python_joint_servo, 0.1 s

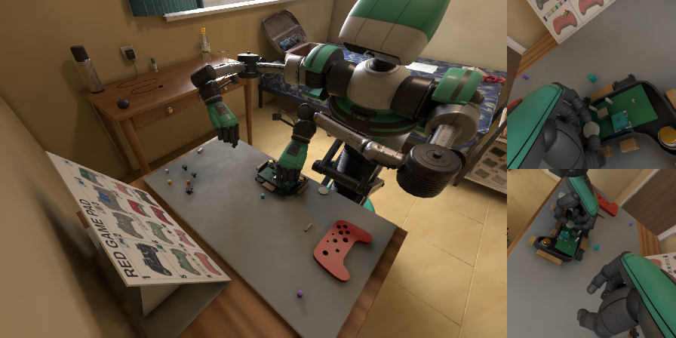R joints 95 76 -69 100 119 -79 -56, 501 -288 116, 1 0 -100, 18 98 0, 13, tips 15 27 124, 15 67 126, 7 44 74, -10 40 66, -22 39 60. L joints 99 9 -89 110 48 -105 106, 451 -85 32, 0 0 -100, -98 -19 0, 8, tips 18 -30 107, 18 -63 108, 6 -43 69, -10 -41 62, -21 -40 56. Torso joints 132. Base. Camera 913 213 564, -54 -52 -67, -68 73 -2
right.servo_j([1.665, 1.318, -1.196, 1.746, 2.085, -1.387, -0.970])
right.gripper.move(0.013)
right.move_thumb(0.015, 0.027, 0.124)
right.move_index(0.015, 0.067, 0.126)
right.move_middle(0.007, 0.044, 0.074)
right.move_ring(-0.010, 0.040, 0.066)
right.move_little(-0.022, 0.039, 0.060)
left.servo_j([1.722, 0.155, -1.554, 1.924, 0.830, -1.833, 1.855])
left.gripper.move(0.008)
left.move_thumb(0.018, -0.030, 0.107)
left.move_index(0.018, -0.063, 0.108)
left.move_middle(0.006, -0.043, 0.069)
left.move_ring(-0.010, -0.041, 0.062)
left.move_little(-0.021, -0.040, 0.056)
torso.move(0.132)
base.move(0.000, 0.000, 0.000)

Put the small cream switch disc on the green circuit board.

right.move_thumb(0.015, 0.028, 0.124)
right.move_little(-0.021, 0.040, 0.059)
left.servo_j([1.719, 0.154, -1.556, 1.922, 0.827, -1.831, 1.855])
left.gripper.move(0.006)
left.move_thumb(0.018, -0.031, 0.106)
left.move_index(0.018, -0.061, 0.107)
left.move_middle(0.006, -0.043, 0.070)
